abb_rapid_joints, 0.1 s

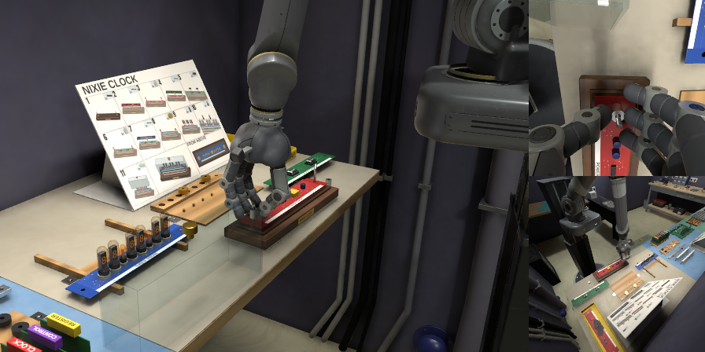R joints -21 39 -4 132 -7 6 36, 449 105 78, 10 -3 -99, 96 -25 10, 13, tips 0 -18 176, 30 16 177, 0 18 178, -30 15 177. Torso joints 890. Base. Camera 135 1078 541, 27 -89 -36, -95 -30 3
MoveAbsJ [-21.2,38.7,-4.2,131.5,-6.6,5.8,36.3], vmax, fine, tool0;
g_MoveTo 12.7;
Set_thumb [0.0,-17.9,175.7];
Set_index [30.3,15.8,177.4];
Set_middle [0.0,18.0,178.3];
Set_ring [-30.3,14.6,177.2];
Set_torso [890.1];
Set_base [0.0,0.0,0.0];

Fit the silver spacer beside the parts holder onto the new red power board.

MoveAbsJ [-21.3,40.0,-4.3,131.4,-6.1,4.3,36.7], vmax, fine, tool0;
g_MoveTo 0.0;
Set_thumb [0.0,-16.5,175.2];
Set_index [30.3,15.5,177.6];
Set_middle [0.0,14.9,177.3];
Set_ring [-30.3,15.0,177.3];
Set_base [-0.1,0.0,0.0];
